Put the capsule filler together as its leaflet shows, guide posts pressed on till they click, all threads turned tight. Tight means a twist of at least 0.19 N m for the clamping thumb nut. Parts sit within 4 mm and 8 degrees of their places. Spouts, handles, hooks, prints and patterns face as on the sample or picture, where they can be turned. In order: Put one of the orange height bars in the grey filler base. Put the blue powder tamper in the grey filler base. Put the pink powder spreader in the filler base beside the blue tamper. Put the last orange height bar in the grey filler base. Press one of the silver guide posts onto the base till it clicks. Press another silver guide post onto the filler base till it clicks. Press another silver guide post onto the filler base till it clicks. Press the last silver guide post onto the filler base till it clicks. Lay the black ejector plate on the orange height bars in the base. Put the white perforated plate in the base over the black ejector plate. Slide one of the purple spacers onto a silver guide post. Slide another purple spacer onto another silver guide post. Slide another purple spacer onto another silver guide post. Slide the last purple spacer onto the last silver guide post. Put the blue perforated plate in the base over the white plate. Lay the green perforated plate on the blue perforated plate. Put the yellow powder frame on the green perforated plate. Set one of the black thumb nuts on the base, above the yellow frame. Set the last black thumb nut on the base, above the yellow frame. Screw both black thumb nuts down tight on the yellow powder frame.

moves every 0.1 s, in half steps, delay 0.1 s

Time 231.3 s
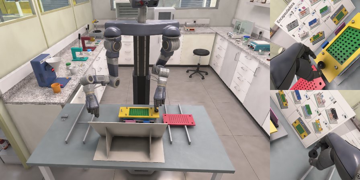C532 R438678468500600500541500409014t515526624i515565625m507545563r490543556l478542551e458662552 L536678483500600500531500595024t515480624i516426625m506456575r490460566l479461559e548653580

R598498547501480498500
R599500545500480500500
R595498543500482500500 L501498503
R585500540500484500500
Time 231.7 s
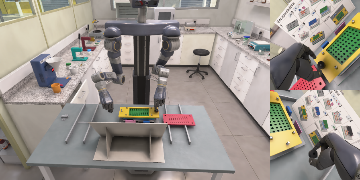C532 R460678478500600500554500416014t515526624i515565625m507545563r490543556l478542551e467661563 L536678483500600500531500595024t515480624i516426625m506456575r490460566l479461559e548653580

R566506530501488498500
R544510520501492498500e521490525
R522506510
R506502502500498500500
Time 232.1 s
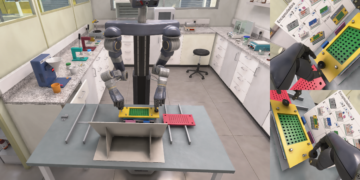C532 R473679484500600500561500421014t515526624i515565625m507545563r490543556l478542551e472659570 L536678483500600500531500595024t515480624i516426625m506456575r490460566l479461559e548653580

R500500500
hold
hold
hold
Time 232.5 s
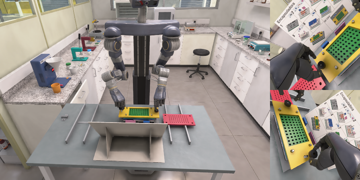C532 R473680484500600500562500421014t515526624i515565625m507545563r490543556l478542551e472659570 L536678483500600500531500595024t515480624i516426625m506456575r490460566l479461559e548653580

R499500502
R497500501
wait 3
R500500504
R503502510
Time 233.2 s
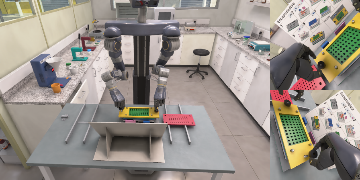C532 R472680484500600500561500421014t515526624i515565625m507545563r490543556l478542551e472659570 L536678483500600500531500595024t515480624i516426625m506456575r490460566l479461559e548653580

R503504510
R503504510
R503506510
R502506511
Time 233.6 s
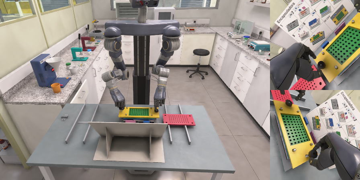C532 R473681485500600500561500421014t515526624i515565625m507545563r490543556l478542551e474658572 L536678483500600500531500595024t515480624i516426625m506456575r490460566l479461559e548653580

R503506510t502511498
R503504503
R500506500
R500506500
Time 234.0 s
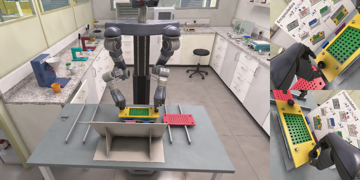C532 R473682487500600500561500421014t515526624i515565625m507545563r490543556l478542551e475657573 L536678483500600500531500595024t515480624i516426625m506456575r490460566l479461559e548653580

R500506500
R499508502
R501510503
R501510503
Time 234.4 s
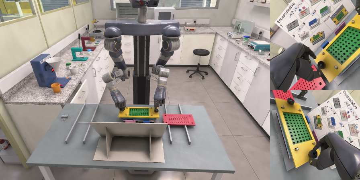C532 R473684486500600500561500421014t515526624i515565625m507545563r490543556l478542551e475657574 L536678483500600500531500595024t515480624i516426625m506456575r490460566l479461559e548653580

R499508502
R499510502
hold
R501502503
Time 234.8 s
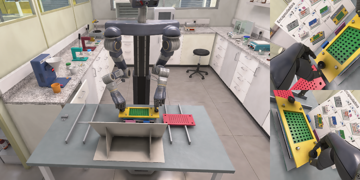C532 R473686486500600500561500421014t515527624i515566625m507545563r490543556l478542551e476657575 L536678483500600500531500595024t515480624i516426625m506456575r490460566l479461559e548653580

hold
R499500502
hold
Rt501505499i501495499 L501510503
Rt499500500i500499500 L501526503
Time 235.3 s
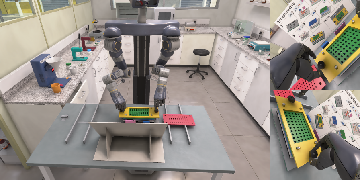C532 R473686486500600500561500421014t515526624i515566625m507545563r490543556l478542551e476657575 L536679483500600500531500595024t515480624i516426625m506456575r490460566l479461559e547652580

Rt500498500i500501500 L499538504
Rt500497500i500503500 L499540504
Rt500496500i500504500 L501530503
Rt500495500i500507500m500499503r500499502l500499501 L501514503
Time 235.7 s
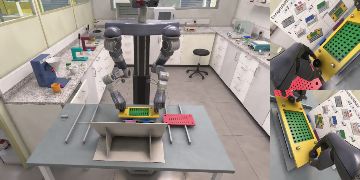C532 R473686486500600500561500421019t515523624i515569626m507545563r490543556l478542551e476657575 L536686484500600500531500595024t515480624i516426625m506456575r490460566l479461559e546651583

Ri500505500m500500506r500496504l501498505 L499502502
Rm500500506r500499505l500499504e492502504
Rm500500506r500499503l501498506
Rt501500500i500499500m500499505r500501504e483502505
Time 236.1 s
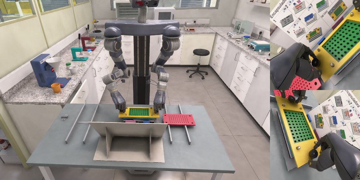C532 R473687486500600500561500421025t515520624i515574626m507544570r490541560l478540555e475657575 L536687484500600500531500595024t515480624i516426625m506456575r490460566l479461559e546650584

R499500504m500499504r500500504
R495502507t500501500m500500503l500500502
R489502507r500500502 L495500507
R486500503r500500502 L491500512
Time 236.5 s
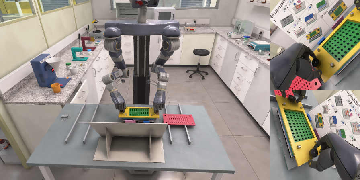C532 R472687487500600500561500421023t515520624i515573626m507544574r490541564l478539559e474657576 L536687484500600500531500595024t515480624i516426625m506456575r490460566l479461559e546650584

R483500500 L490498516
R482500502r500499501 L492498516
R483500505 L494500517
R485500507i500498499 L496500518i499503500
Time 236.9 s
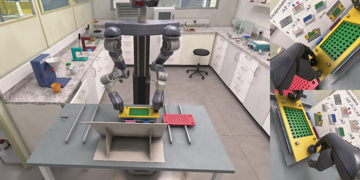C532 R468687487500600500562500421024t515521624i515575626m507544574r490540566l478539559e474657575 L534687487500600500531500595025t515480624i515425625m506456575r490460566l479461559e545648588

R486500510i500497499 L498500518e512492515
R490500511 L500500517e517496513
R491498514i500496499 L505500517i500505500e509492512
R493498514 L506500517i500506500
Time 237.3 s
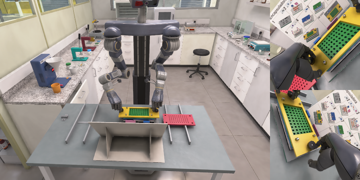C532 R465687489500600500561500421024t515521624i514575625m507544574r490540566l478539559e475657575 L533687490499600500531500595025t515480624i515424626m506456575r490460566l479461559e548646591

R494498515i501495500 L509500516
R498498516 L513500516i500506500
R500500517 L517498511
R504500518 L516498508
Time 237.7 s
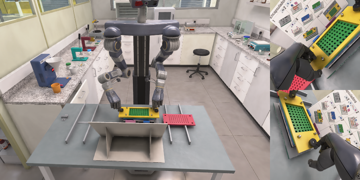C532 R464687492500600500561500421023t515521624i515572625m507544574r490540566l478539559e476656576 L535687493500600500531500595022t515480624i515430626m506456575r490460566l479461559e548644594

R509500516 L518498504i499500499
R510500514i501500500 L518500502i499498499
R512500513i501502500 L519500501i499496499
R515500512i500503500 L517500495i499495500
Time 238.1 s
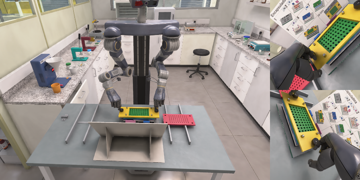C532 R465687495500600500561500421021t515521624i515569625m507544574r490540566l478539559e479654579 L538687494500600500531500595021t515480624i516432624m506456575r490460566l479461559e548643595

R516500508i500504501 L518500492i499494501
R518502504i500505501 L515500488i499493501
R519502501i500506501 L513500488i499492501
R518502498i500507501 L510502484i498491501
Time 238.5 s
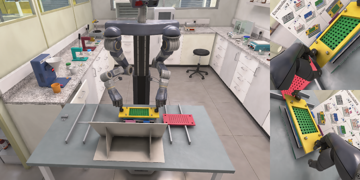C532 R468687497500600500561500421021t515521624i516570625m507544574r490540566l478539559e480652582 L541686493500600500531501595021t515480624i516432624m506456575r490460566l479461559e549644593

R517500495 L507502481i498490501
R515500493i499507500 L503502480i499489501
R512500490i499506500 L498502482i499490501
R511500487 L495500483i500493501
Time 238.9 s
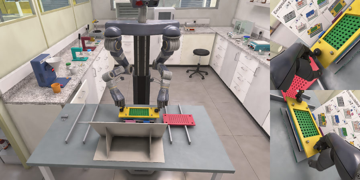C532 R472687496500600500562500421024t515521624i516574625m507544574r490540566l478539559e480652583 L543687490500600499530501595025t515480624i514424625m506456575r490460566l479461559e549647590

R509500488i499503500 L493500485
R507500488 L492500486i501499500
R505500487 L491500488i501501500
R503500486i499502500 L489500490i501502500
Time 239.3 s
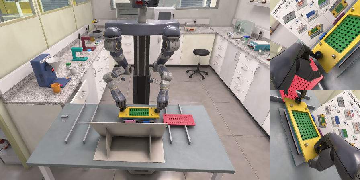C532 R473687493500600500562500421024t515521624i515576625m507544574r490540566l478539559e478653582 L541687486500600500531500595026t515480624i514422626m506456575r490460566l479461559e550650586

R499500485i498501500 L486500493i501502500
R497500486i499500500 L487500495i500504499
R494500487i499499500 L486498497i500504499
R491500488i499498500 L485498499i500504499
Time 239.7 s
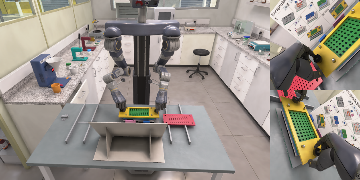C532 R473687490500600500562500421025t515521624i514576625m507544574r490540566l478539559e476655579 L539687485500600500531500595025t515480624i515425625m506456575r490460566l479461559e551651585

R489500490i500498500 L484500503
R488500491i500497500 L485500505i501503500
R487500495i500497500 L484500509i501503500
R485498499i500496500 L485498512i501504500
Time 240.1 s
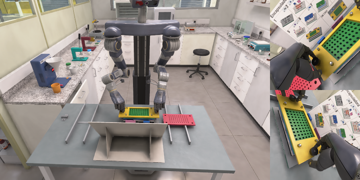C532 R471687488500600500562500421024t515521624i514576626m507544574r490540566l478539559e474657576 L535687485500600500531500595025t515480624i515425625m506456575r490460566l479461559e551651585

R485498501 L488498515
R484500503 L493500514
R485500505i501495499 L496500516i500505500
R486500508 L498498518
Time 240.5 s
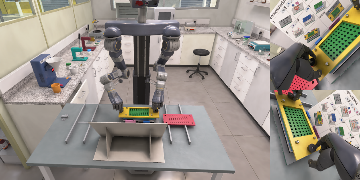C532 R467687487500600500561500421024t515521624i514575626m507544574r490540566l478539559e474657575 L533687488500600500531500595024t515480624i515425626m506456575r490460566l479461559e551649588

R488498510i501495499 L500498517
R491498514 L504500518
R494498515 L506500517i500504499
R496498516 L510500514
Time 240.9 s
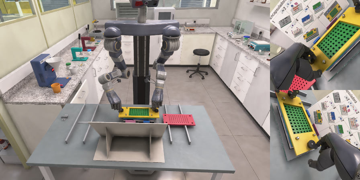C532 R465687489500600500561500421023t515521624i515573625m507544574r490540566l478539559e475657575 L533687491500600500531500595023t515480624i516428626m506456575r490460566l479461559e551646592

R498500516i501497500 L512498513
R500500517 L515498512i499501500e492490510
R504500518 L516500508i499500500e493492508
R506500517i501499500 L517500506i499499500e499494504
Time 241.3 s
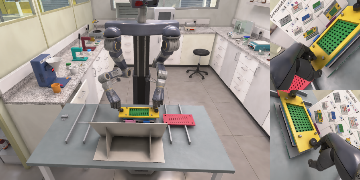C532 R464687493500600500561500421022t515521624i515570625m507544574r490540566l478539559e477656577 L536687493500600500531500595022t515480624i516431625m506456575r490460566l479461559e550644594

R510500514i501501500 L518500504i499497500
R512500513i500503501 L517500500
R516500510 L517500495i498496500
R516500508i500505501 L516500491i498495501
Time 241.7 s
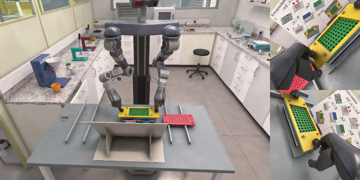C532 R466687496500600500561500421021t515521624i515569625m507544574r490540566l478539559e479654580 L539687494500600500531500595021t515480624i516431625m506456575r490460566l479461559e550644595

R518500504 L515500488i498494501
R516500502i500506500 L514500486i499493501
R518500498 L510500484i499492501
R517502495i499506500 L508502484i499491501
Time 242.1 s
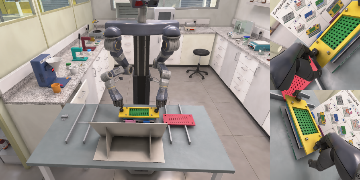C532 R469687497500600500561500421022t515521624i516571625m507544574r490540566l478539559e480652583 L542686492500600500531500595022t515480624i515431625m506456575r490460566l479461559e551646592

R514502492i499506500 L504502482
R512500490i499506500 L499502480i500491500
R510500489 L494500483
R509500488i499504501 L493500485
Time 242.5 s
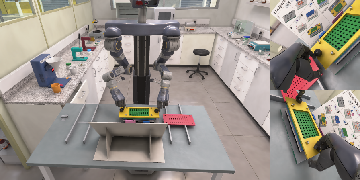C532 R472687495500600500562500421024t515521624i515574625m507544574r490540566l478539559e479652583 L542687489500600500531500595025t515480624i514423625m506456575r490460566l479461559e551649589

R507500486i499503501 L492500486i500498500
R506500485 L491500488i501500500
R501500485i499501500 L489500490i501502500
R499500487i499500500 L488500491i501504500
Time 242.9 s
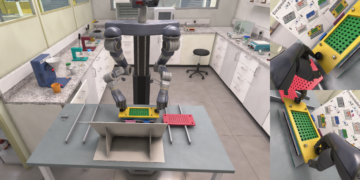C532 R474687492500600500562500421025t515521624i515576626m507544574r490540566l478539559e477654581 L541687486500600500531500595026t515480624i515422625m506456575r490460566l479461559e552651586

R497500486i499499500 L485498494i500504500
R494500487 L484498496i500504500
R491500488i500498499 L485500501i500503500
R491500490i500498499 L486500503i501503500
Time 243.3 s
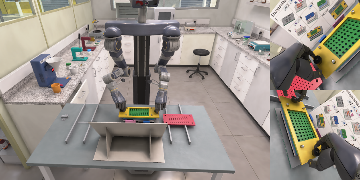C532 R473687489500600500562500421025t515521624i515576626m507544574r490540566l478539559e475656578 L538687485500600500531500595025t515480624i515425625m506456575r490460566l479461559e553652584

R491500495i500497499 L488500504i501503500
Li501504500
Ri500497500
hold
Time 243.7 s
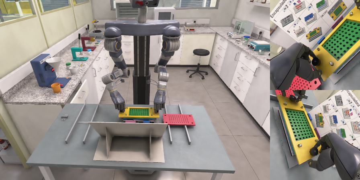C532 R472687488500600500562500421024t515521624i515575625m507544574r490540566l478539559e474656577 L536687485500600500531500595024t515480624i515426626m506456575r490460566l479461559e553652584

Ri500496500 Li500504499
R496498500 L496498505
R490498498i500495500 L491498507
R486498497 L488498510
R484498498i500495499 L488498515i501505499
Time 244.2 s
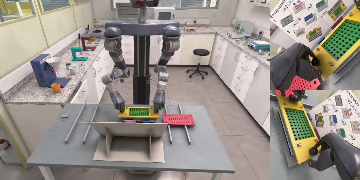C532 R471687487500600500561500421024t515521624i515575626m507544574r490540566l478539559e474657575 L535687485500600500531500595024t515480624i515426625m506456575r490460566l479461559e553651585

R484498503 L489498517
R486500508 L494498517
R488500509i501496499 L498498516
R490498511 L502498518i500505500
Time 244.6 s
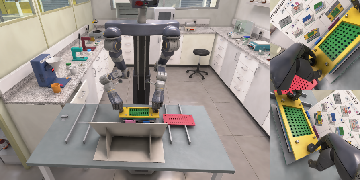C532 R467687487500600500561500421023t515521624i514574625m507544574r490540566l478539559e474657574 L533687488500600500531500595024t515480624i516427625m506456575r490460566l479461559e553649588

R491498512 L505500517
R493498514i501496500 L505500517
R494498517 L509498516i499503500
R498500516 L512498513
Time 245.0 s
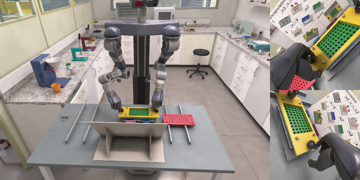C532 R465687490500600500561500421023t515521624i515572625m507544574r490540566l478539559e475657575 L533687491500600500531500595022t515480624i516430625m506456575r490460566l479461559e553646592

R500500517e515494506 L513500511i499500500
R503500516i501499500e516492508 L514500509
R507500515 L517500506i499498500
R510500514i501501500 L518500504
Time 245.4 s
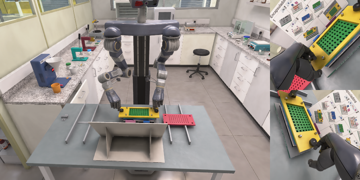C532 R464687493500600500561500421022t515521624i515570625m507544574r490540566l478539559e478655577 L536687494500600500531500595022t515480624i515430625m506456575r490460566l479461559e553644594

R512500515i500502501 L517500500i499497500
R513500511i500504501 L516500497i499496500
R514502507 L517500494i499495500
R517502506i500505500 L516500491i499494500
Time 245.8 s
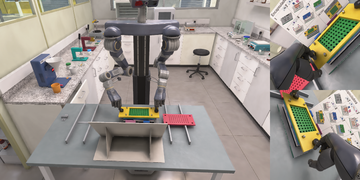C532 R466687496500600500561500421021t515521624i515570625m507544574r490540566l478539559e480653580 L539687494500600500531500595022t515480624i515431625m506456575r490460566l479461559e553644594

R518500504 L513500488i498493500
R517500500i500506500 L511500487i498492501
R516502497i499506501 L507502486i498491501e494512483
R515502495i499507501e491500507 L504502482e494514481
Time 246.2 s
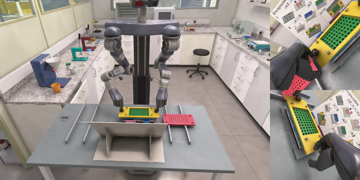C532 R469687497500600500561500421022t515521624i516571625m507544574r490540566l478539559e481652582 L542687492500600500531501595022t515480624i514429625m506456575r490460566l479461559e553646592

R514500492 L500502483i500492501e499512478
R512500490 L498502482i500492501
R511502487i499505500 L495502483
R509502488 L493500485
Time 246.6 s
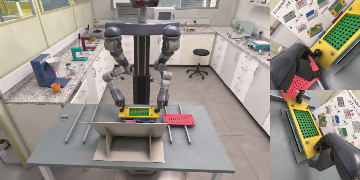C532 R472687496500600500562500421024t515521624i515574626m507544574r490540566l478539559e479652583 L543687489500600500530501595025t515480624i514423626m506456575r490460566l479461559e553649589

R505500487i499503500 L492500486i501499500
R503498486 L489500490i501501500
R501498485i499501500 L488500491i501502500
R499500485i499500500 L488500493i501503500
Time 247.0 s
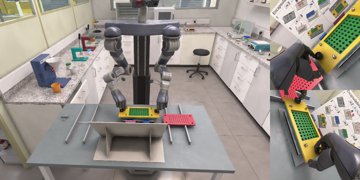C532 R474687493500600500562500421025t515521624i515576626m507544574r490540566l478539559e477654581 L541687486500600500531500595026t515480624i515422626m506456575r490460566l479461559e554651585

R497500486i499499500 L487500495i500504499
R496500488i500498500 L486500497i500504499
R493500489 L485498501
R490500492i500497499 L484498503i501503500
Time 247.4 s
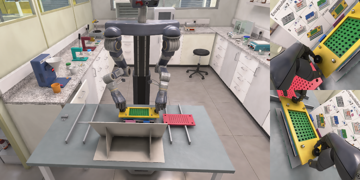C532 R473687489500600500562500421025t515521624i515576626m507544574r490540566l478539559e475656578 L538687485500600500531500595025t515480624i515425625m506456575r490460566l479461559e554652584

R488500493 L485500505
R485500494 L486500508i501504500
R484500496i500497500 L487500512
R485500499 L488500515i500504500
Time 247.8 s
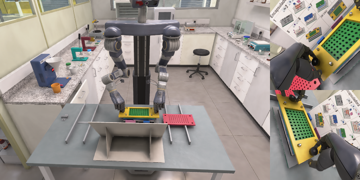C532 R471687487500600500562500421024t515521624i515575625m507544574r490540566l478539559e474657575 L535687485500600500531500595025t515480624i515425625m506456575r490460566l479461559e555651585

R486498503i500496500 L490500516
R485498505 L494500515i500505500
R484498503 L498498516
R484498496i500495499 L500498517i500505499
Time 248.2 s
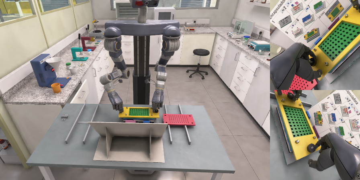C532 R467687487500600500561500421024t515521624i514575625m507544574r490540566l478539559e474657574 L533687488500600500531500595024t515480624i515426626m506456575r490460566l479461559e554649588

R496498492 L503500516
R514500492i501500500 L507500515
R525500496i500502501 L510500514
R528498500 L510500512
